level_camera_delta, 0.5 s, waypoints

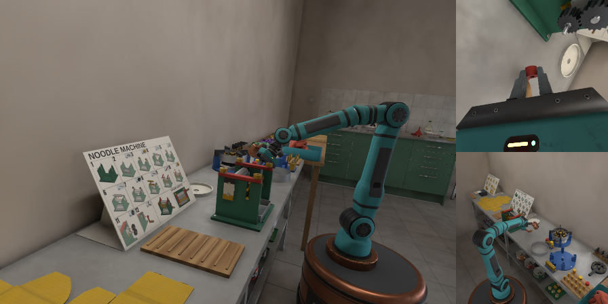R 168 360 1213, -52 81 -28, -70 -59 -39, 22. Base. Camera 455, 2 21 98, 100 -8 0

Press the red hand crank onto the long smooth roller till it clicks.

R466487443420547471478 B500500500
